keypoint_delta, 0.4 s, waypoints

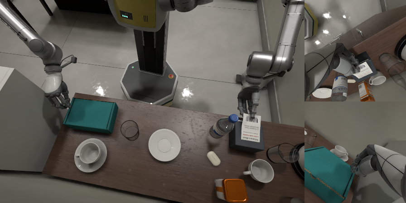R -402 676 301, 10 91 -40, 3 -40 -91, 0, tips 18 46 134, 25 57 135, 6 54 135, -11 55 131. L 417 701 250, -5 26 -96, -1 -96 -26, 0, tips 17 -41 135, 25 -55 136, 7 -57 136, -12 -55 132. Base. Camera 801, -3 91 42, 100 3 0

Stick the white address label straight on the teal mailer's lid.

R500500500500501505500498496t500502499i499498499m500500500r500500500 L503447511499499501499499501t501488495i498508497m499504498r500503500 B500500500
